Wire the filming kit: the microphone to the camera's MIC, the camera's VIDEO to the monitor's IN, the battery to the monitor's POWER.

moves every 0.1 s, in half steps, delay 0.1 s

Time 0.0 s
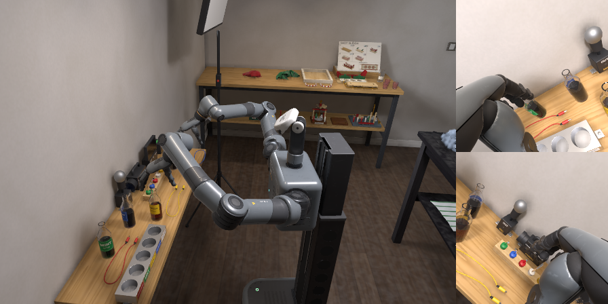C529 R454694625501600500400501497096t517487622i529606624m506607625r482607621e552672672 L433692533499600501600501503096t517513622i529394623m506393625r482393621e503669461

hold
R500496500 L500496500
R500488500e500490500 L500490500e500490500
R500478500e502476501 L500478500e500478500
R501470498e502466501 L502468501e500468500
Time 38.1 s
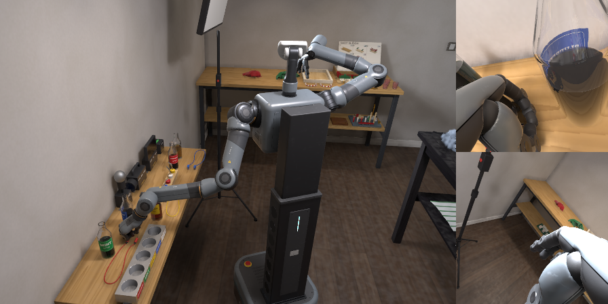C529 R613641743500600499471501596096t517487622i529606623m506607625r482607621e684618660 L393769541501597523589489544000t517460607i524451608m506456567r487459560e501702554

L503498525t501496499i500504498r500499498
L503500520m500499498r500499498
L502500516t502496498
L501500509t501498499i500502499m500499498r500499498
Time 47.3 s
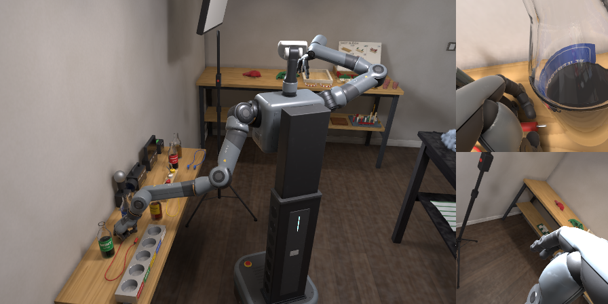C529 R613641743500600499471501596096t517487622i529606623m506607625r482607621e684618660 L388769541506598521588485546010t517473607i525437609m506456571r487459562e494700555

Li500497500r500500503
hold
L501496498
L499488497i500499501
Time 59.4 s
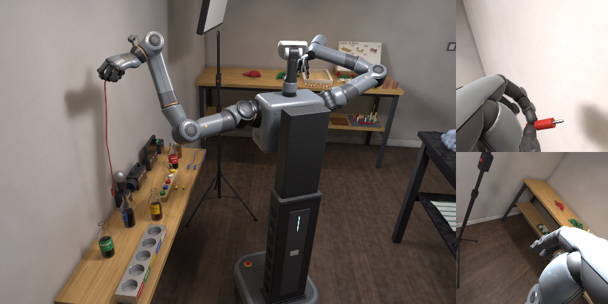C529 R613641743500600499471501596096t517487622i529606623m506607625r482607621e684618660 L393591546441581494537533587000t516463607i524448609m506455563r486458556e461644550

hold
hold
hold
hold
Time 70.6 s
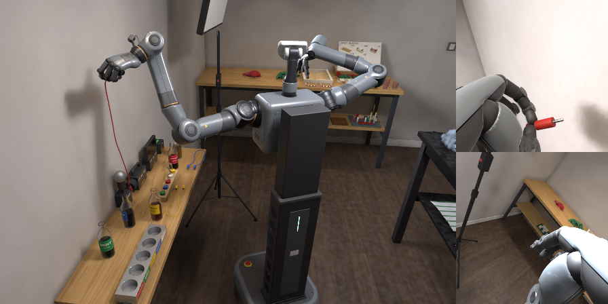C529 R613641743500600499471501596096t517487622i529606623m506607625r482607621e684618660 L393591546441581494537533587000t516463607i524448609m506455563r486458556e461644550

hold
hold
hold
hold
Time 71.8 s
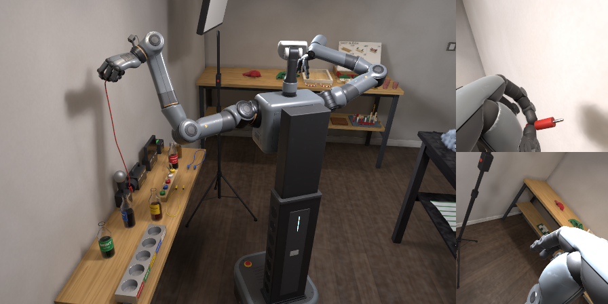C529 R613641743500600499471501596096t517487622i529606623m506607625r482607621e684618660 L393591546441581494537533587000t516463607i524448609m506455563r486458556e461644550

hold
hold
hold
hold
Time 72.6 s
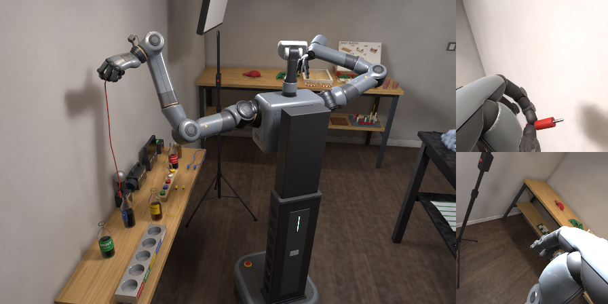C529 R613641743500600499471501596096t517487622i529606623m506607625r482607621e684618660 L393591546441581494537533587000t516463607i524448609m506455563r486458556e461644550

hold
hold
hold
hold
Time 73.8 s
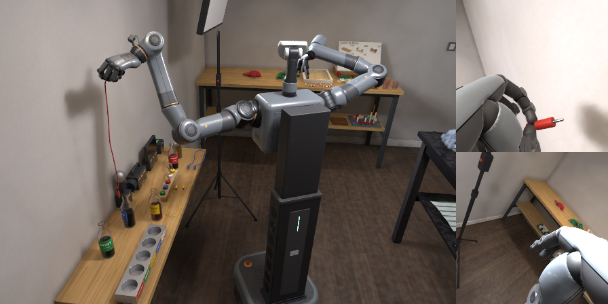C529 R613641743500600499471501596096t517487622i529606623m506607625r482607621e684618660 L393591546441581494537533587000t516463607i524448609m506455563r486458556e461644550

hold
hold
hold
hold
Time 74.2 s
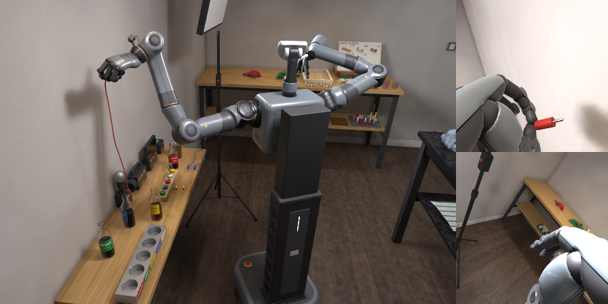C529 R613641743500600499471501596096t517487622i529606623m506607625r482607621e684618660 L393591546441581494537533587000t516463607i524448609m506455563r486458556e461644550

hold
hold
hold
hold
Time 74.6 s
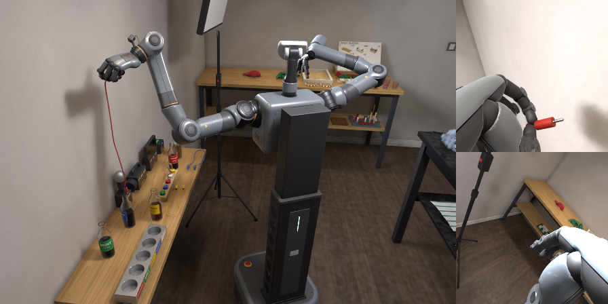C529 R613641743500600499471501596096t517487622i529606623m506607625r482607621e684618660 L393591546441581494537533587000t516463607i524448609m506455563r486458556e461644550

hold
hold
hold
hold
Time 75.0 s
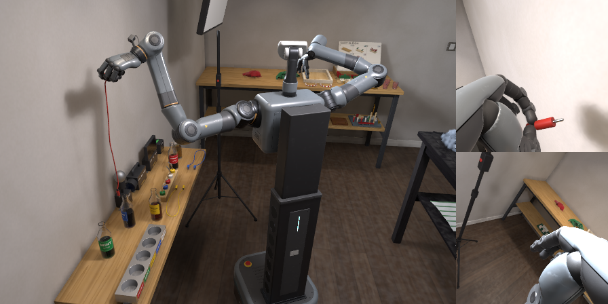C529 R613641743500600499471501596096t517487622i529606623m506607625r482607621e684618660 L393591546441581494537533587000t516463607i524448609m506455563r486458556e461644550

hold
hold
hold
hold
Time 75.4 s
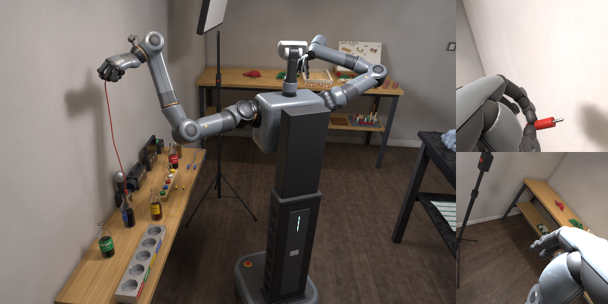C529 R613641743500600499471501596096t517487622i529606623m506607625r482607621e684618660 L393591546441581494537533587000t516463607i524448609m506455563r486458556e461644550

hold
hold
hold
hold
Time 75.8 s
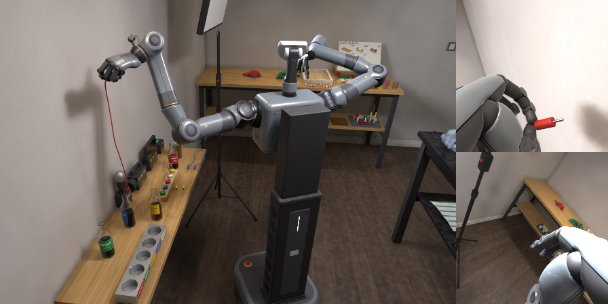C529 R613641743500600499471501596096t517487622i529606623m506607625r482607621e684618660 L393591546441581494537533587000t516463607i524448609m506455563r486458556e461644550

hold
hold
hold
hold
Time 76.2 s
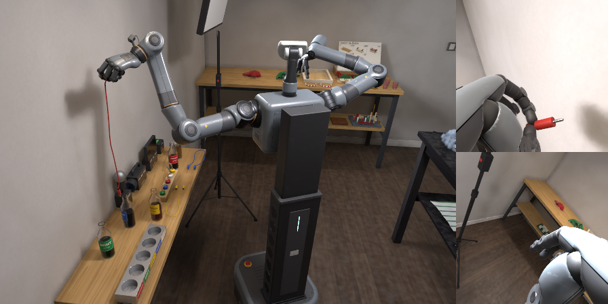C529 R613641743500600499471501596096t517487622i529606623m506607625r482607621e684618660 L393591546441581494537533587000t516463607i524448609m506455563r486458556e461644550

hold
hold
hold
hold
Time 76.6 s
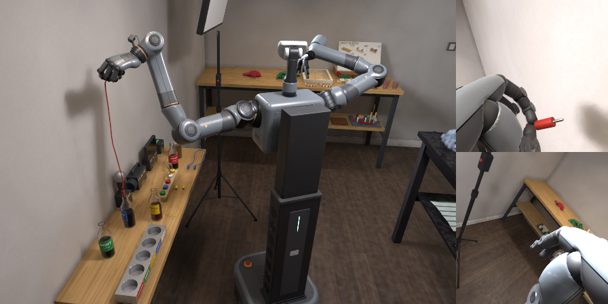C529 R613641743500600499471501596096t517487622i529606623m506607625r482607621e684618660 L393591546441581494537533587000t516463607i524448609m506455563r486458556e461644550

hold
hold
hold
hold
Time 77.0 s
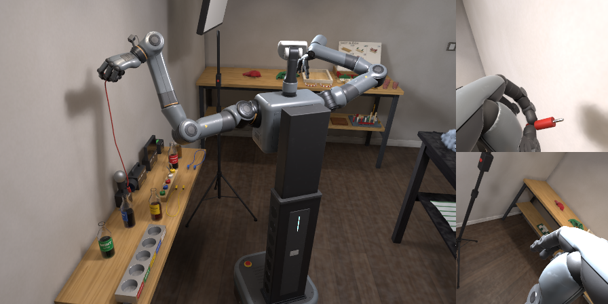C529 R613641743500600499471501596096t517487622i529606623m506607625r482607621e684618660 L393591546441581494537533587000t516463607i524448609m506455563r486458556e461644550

hold
hold
hold
hold
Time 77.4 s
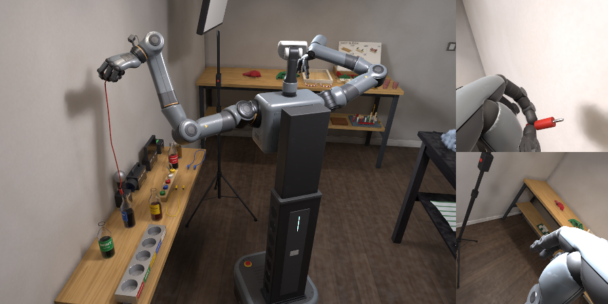C529 R613641743500600499471501596096t517487622i529606623m506607625r482607621e684618660 L393591546441581494537533587000t516463607i524448609m506455563r486458556e461644550

hold
hold
hold
hold
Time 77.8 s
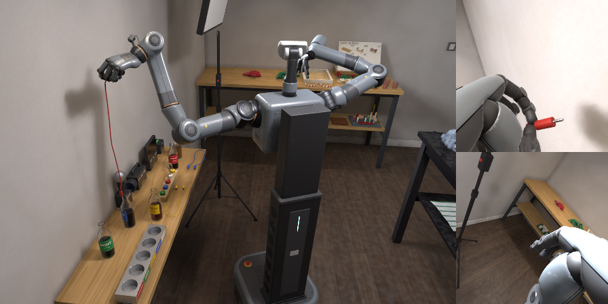C529 R613641743500600499471501596096t517487622i529606623m506607625r482607621e684618660 L393591546441581494537533587000t516463607i524448609m506455563r486458556e461644550

hold
hold
hold
hold
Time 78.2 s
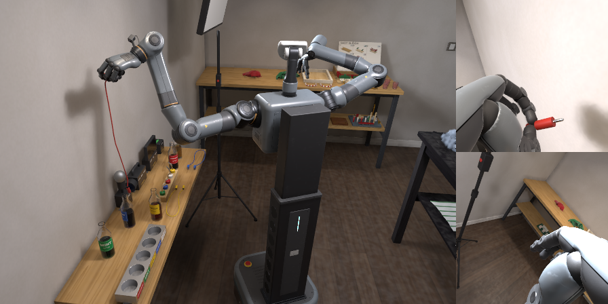C529 R613641743500600499471501596096t517487622i529606623m506607625r482607621e684618660 L393591546441581494537533587000t516463607i524448609m506455563r486458556e461644550

Le484508517
Re501506503 L500498500e472516536
Re501496498 Le470516542
Le472510543
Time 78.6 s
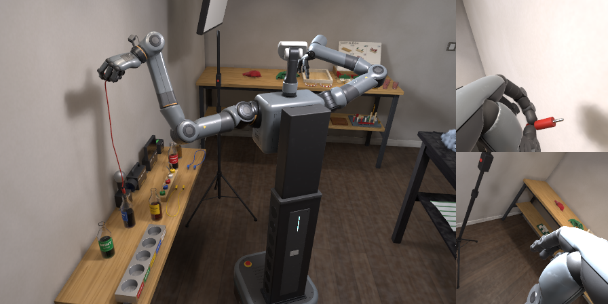C529 R613641743500600499471501596096t517487622i529606623m506607625r482607621e684619660 L393591545441581494537533587000t516463607i524448609m506455563r486458556e458645554

Le473510545
Le476508542
L502496501e479504541
Le480506544
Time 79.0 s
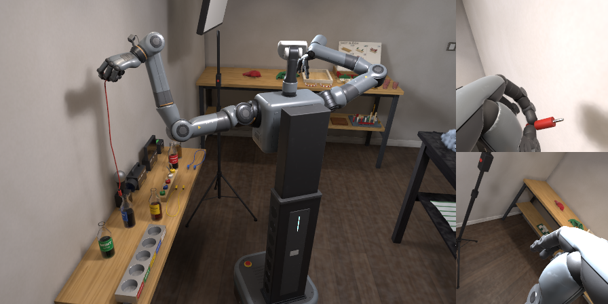C529 R613641743500600499471501596096t517487622i529606623m506607625r482607621e684618660 L393591546441581495537533587000t516463607i524448609m506455563r486458556e452648564

Le480506544
Le484502541
Re500498500 L501500498499498502500e478502556
Le482498549
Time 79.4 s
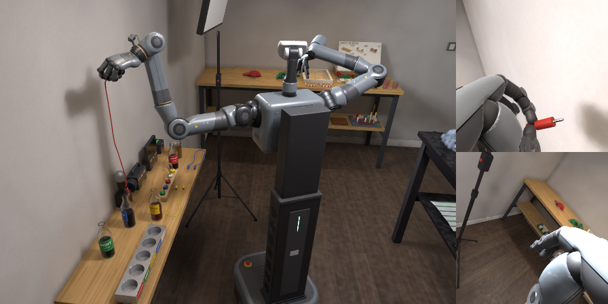C529 R613641743500600499471501596096t517487622i529606623m506607625r482607621e684619660 L393591546442581494537533587000t516463607i524448609m506455563r486458556e448648572

Le487500542
L501500498e488494540
Le489494543
Le490492541
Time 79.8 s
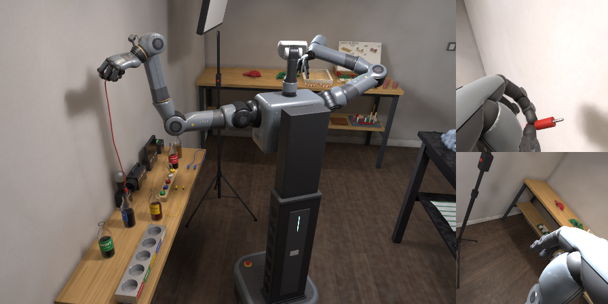C529 R613641743500600499471501596096t517487622i529606623m506607625r482607621e684618660 L393591546441581494536533587000t516463607i524448609m506455563r486458556e445648582

Re501498498 L502498501e491490544
L500498500498500499500e491488544
L500500500e493488545
Re499494497 Le495486545
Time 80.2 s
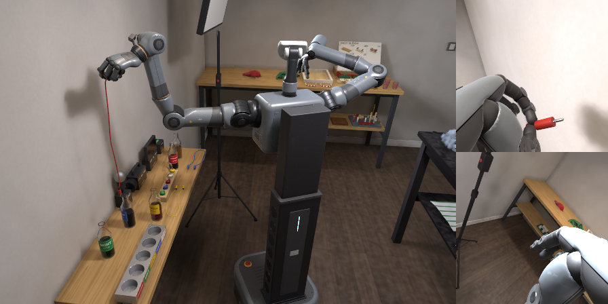C529 R613641743500600500471501596096t517487622i529606623m506607625r482607621e684618660 L393591546441581494537533587000t516463607i524448609m506455563r486458556e443645592

Le497482544
Le498480547
Le500480548
Le502480544
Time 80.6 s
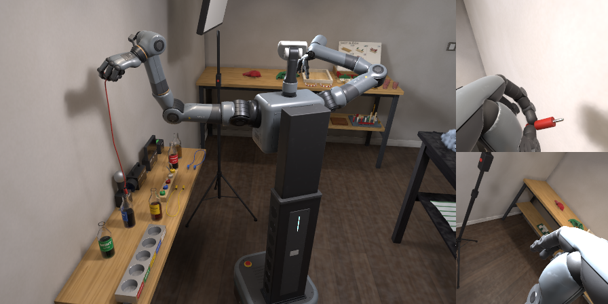C529 R613641743500600499471501596096t517487622i529606623m506607625r482607621e684618660 L393591546441581494537533587000t516463607i524448609m506455563r486458556e442641605

L501500498e504478545
Le505472545
Le508470549
Le510468545
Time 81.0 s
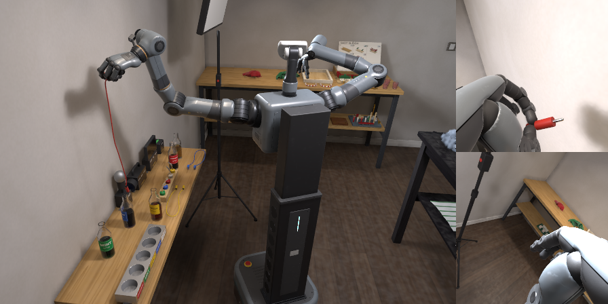C529 R613641743500600499471501596096t517487622i529606623m506607625r482607621e684618660 L393591546441581494537533587000t516463607i524448609m506455563r486458556e443637612

L502498501e512466544
Le515464543
L501500513
L498502532e508500529
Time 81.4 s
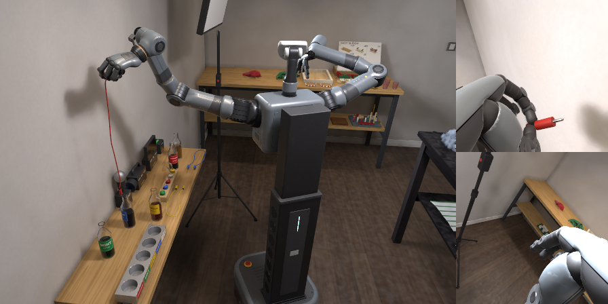C529 R613641743500600499471501596096t517487622i529606623m506607625r482607621e684618660 L393591546441581494537533587000t516463607i524448609m506455563r486458556e445629622

L495504561500498500500
L494506588
L494506605501500498500
L494506612
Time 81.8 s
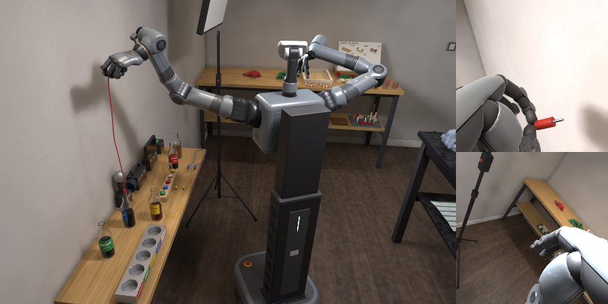C529 R613641743500600500471501596096t517487622i529606623m506607625r482607621e684618660 L392592558441581493536533587000t516463607i524448609m506455563r486458556e448633631

L495506613501498498500
L496506611501498496500
L494506610
L494506610
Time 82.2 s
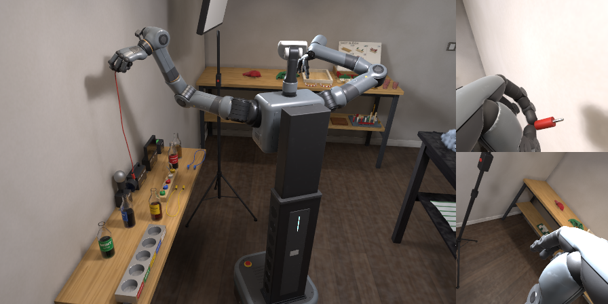C529 R613641743500600499471501596096t517487622i529606623m506607625r482607621e684618660 L391594583443582493536533587000t516463607i524448609m506455563r486458556e452640642

L494508612503500499500
L494508612
L495506613501500498500
L494506610501500496500
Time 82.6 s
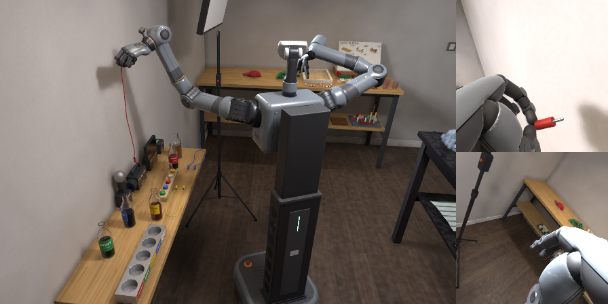C529 R613641743500600499471501596096t517487622i529606623m506607625r482607621e684618660 L390595608443582494536531588000t516463607i524448609m506455563r486458556e458644650

L496510602
L496516591
L495530565
L498544536
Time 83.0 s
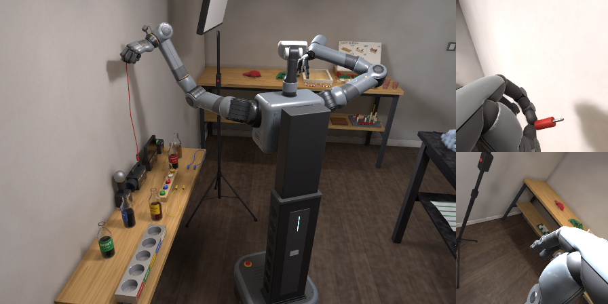C529 R613641743500600499471501596096t517487622i529606623m506607625r482607621e684618660 L389598630444583494536531588000t516463607i524448609m506455563r486458556e463646656

L498554514
L499560504
L498562499
L499562497
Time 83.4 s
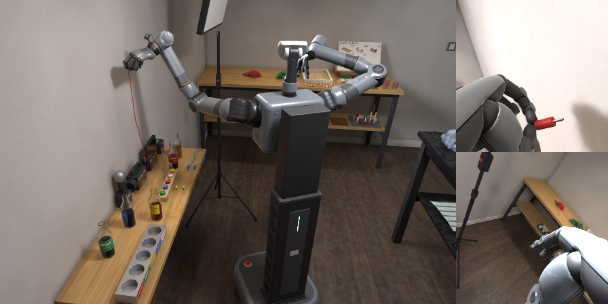C529 R613641743500600499471501596096t517487622i529606623m506607625r482607621e684618660 L388609636444583494536530588000t516463607i524448609m506455563r486458556e465656657

L500562500
L500562500
L500562500
L500562500
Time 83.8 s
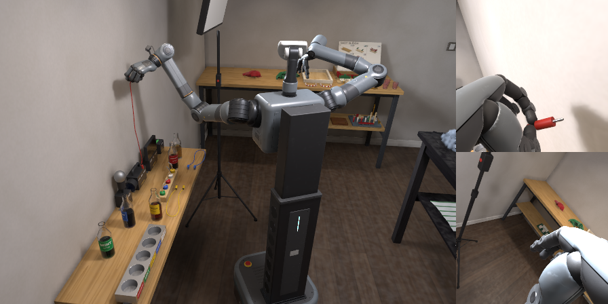C529 R613641743500600499471501596096t517487622i529606623m506607625r482607621e684618660 L388623635444583494536530588000t516463607i524448609m506455563r486458556e469668655

L500564500
L500562500
L501562498
L501562496501500498500
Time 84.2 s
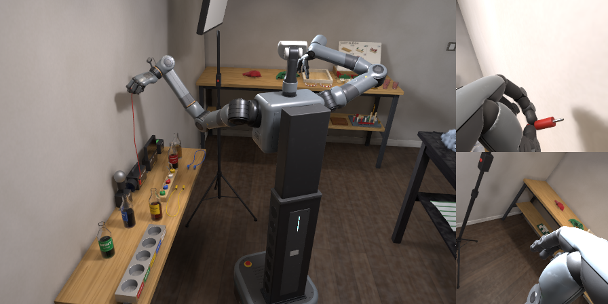C529 R613641743500600499471501596096t517487622i529606623m506607625r482607621e684618660 L388637635444583494536531588000t516463607i524448609m506455563r486458556e473679653

L506556491
L510548485
L516542476
L519538469
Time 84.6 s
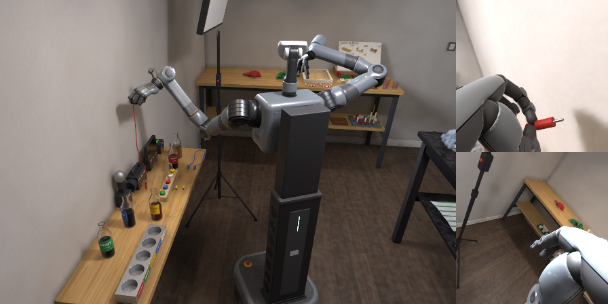C529 R613641743500600499471501596096t517487622i529606623m506607625r482607621e684618660 L389650633445583494536530588000t516463607i524448609m506455563r486458556e479688649

L521536465501498498500
L521538463504494495500
L521544459508488490500
L519550458512482487500
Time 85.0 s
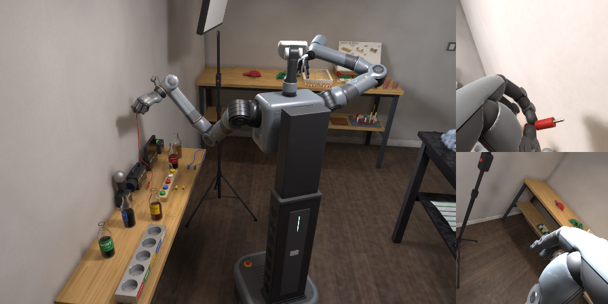C529 R613641743500600499471501596096t517487622i529606623m506607625r482607621e684618660 L394658626446584494535528589000t516463607i524448608m506455563r486458556e484695646

L516554455513476484500
L517556453514476482500
L514558450512480486500
L509558445511484489500
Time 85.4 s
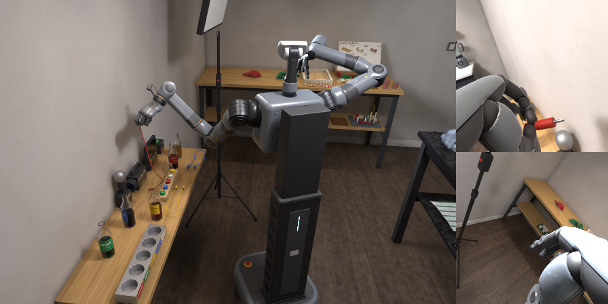C529 R613641743500600499471501596096t517487622i529606623m506607625r482607621e684618660 L398670616456590495523516596000t516463607i524448608m506455563r486458556e485697645

L505558439507490492500
L502560436
L498562435e519536458
L496562436e517538447
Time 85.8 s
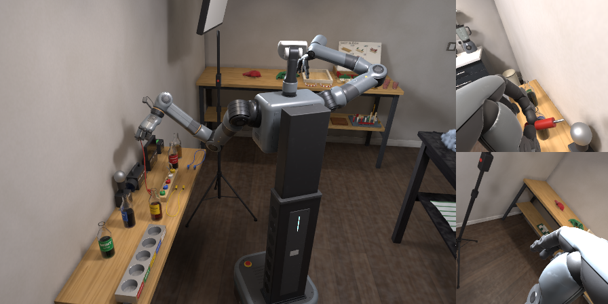C529 R613641743500600499471501596096t517487622i529606623m506607625r482607621e684618660 L400684603462593497516509598000t516463607i524448608m506455563r486458556e488701641

L498562436e520534450
L498562436
L494562439500496500500
L491566447500492500500
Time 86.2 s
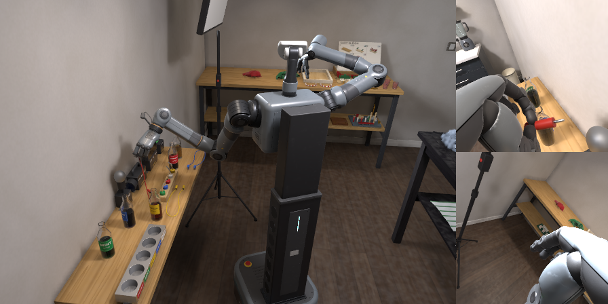C529 R613641743500600499471501596096t517487622i529606623m506607625r482607621e684618660 L399697589462592497516509598000t516463607i524448608m506455563r486458556e492708630

L485570462500486500500
L479574477500480500500
L484574496500480500500
L494570510499484502500
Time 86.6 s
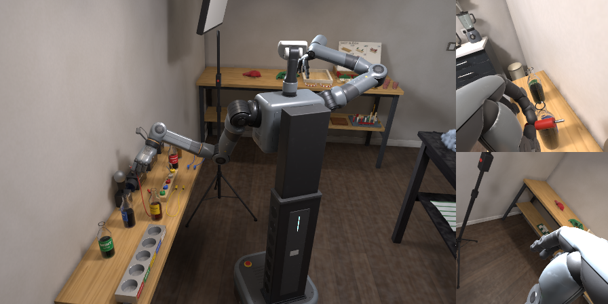C529 R613641743500600499471501596096t517487622i529606623m506607625r482607621e684618660 L396713580463593494506509599000t516463607i524448608m506455563r486458556e494711626

L502554516
L507536516500498500500
L506518511t502494498i500506497
hold
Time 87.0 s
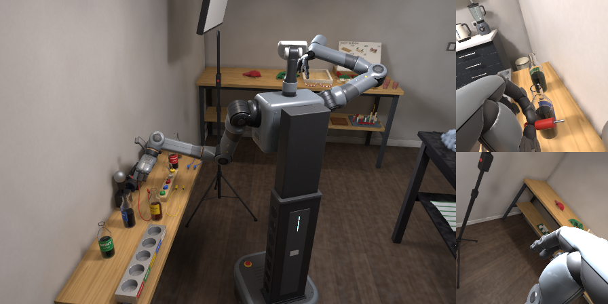C529 R613641743500600499471501596096t517487622i529606623m506607625r482607621e684618660 L396725582463592491498509600000t516463607i524448608m506455563r486458556e497712626

L500500500
hold
Lt502494497i500507496
hold
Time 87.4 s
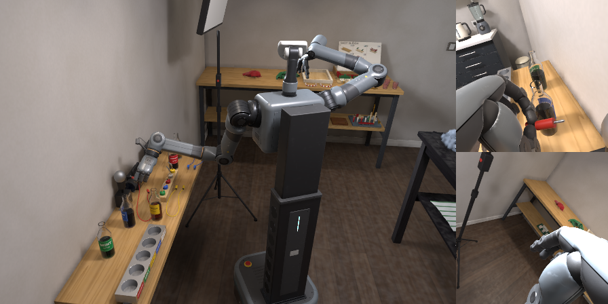C529 R613641743500600499471501596096t517487622i529606623m506607625r482607621e684618660 L396726583463592491498509600000t516463607i524448609m506455563r486458556e498712627

hold
L501502503500498500500t502497499i500504498m500500501r500500501
L504508506501494498500m500501503r500501503
L509530510501490496500
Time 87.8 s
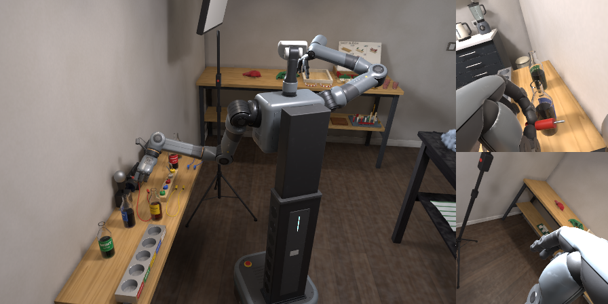C529 R613641743500600499471501596096t517487622i529606623m506607625r482607621e684618660 L396726583463592490498509600000t516463607i524448609m506455564r486458556e498712627

L515554517501484496500
L519576523500478494500t501495498i499505497m500500501r500500501
L522590526501476492500
L522592526503476493500t501494497i499506496m500500499
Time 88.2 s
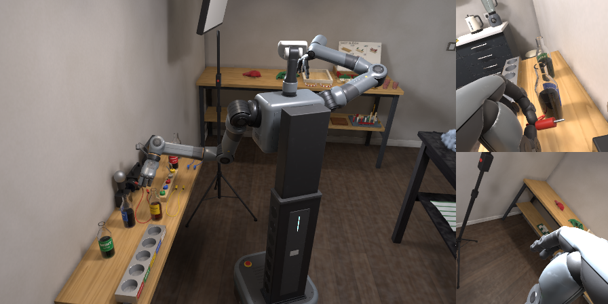C529 R613641743500600499471501596096t517487622i529606623m506607625r482607621e684618660 L400737586467594487486509599000t517463607i524448609m506456566r487458559e499711628

L521586523502478494500t502493497i500507496r500499499
L515566517501482496500
L511544511501488496500m500499498r500499498
L506524507
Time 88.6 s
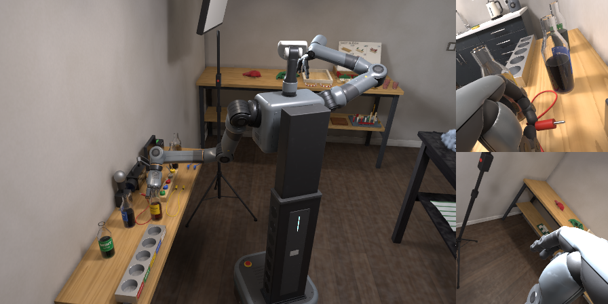C529 R613641743500600499471501596096t517487622i529606623m506607625r482607621e684618660 L404755591474595483471509595000t516463607i524449609m506456566r487458559e498711630

L503508503501498498500
hold
hold
L488498504501500498500
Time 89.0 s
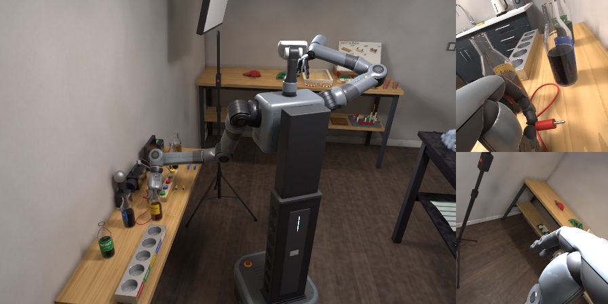C529 R613641743500600499471501596096t517487622i529606623m506607625r482607621e684618660 L405759592476595483468509594000t516463607i524449609m506455564r486457557e497710630

L476498512500498494500
L462498519500496489500
L452502524499496487500
L456508517501496487500
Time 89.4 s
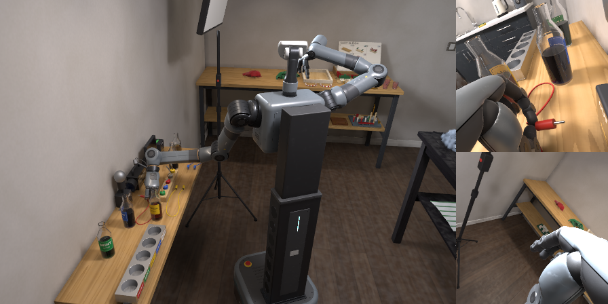C529 R613641743500600499471501596096t517487622i529606623m506607625r482607621e684618660 L400758595480596483467510594000t516463607i524449609m506455564r486457557e490708630

L467512502501496492500
L478514489
L486512481500500500500
L490508483
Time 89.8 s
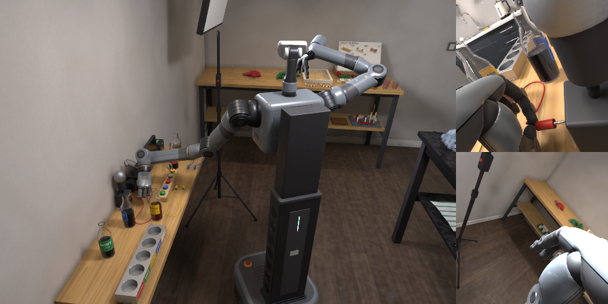C529 R613641743500600499471501596096t517487622i529606623m506607625r482607621e684618660 L393761596487598482465512593000t516463607i524449609m506455564r486457557e478702628

L490502492
L490500498
L493500501
Lt502495498i500506497r500500499
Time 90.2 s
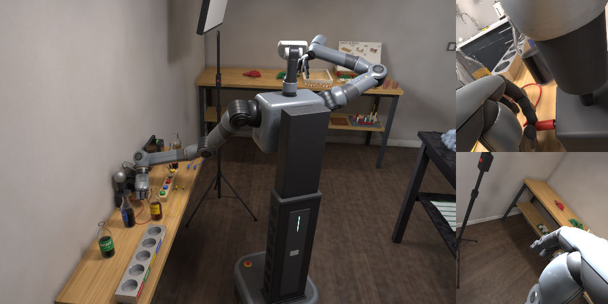C529 R613641743500600499471501596096t517487622i529606623m506607625r482607621e684618660 L390762594487598482465513593000t516463607i524449609m506455564r486457557e475701626

Lt502496498i500505497m500501501r500501501
hold
Lm500501503r500501502
hold
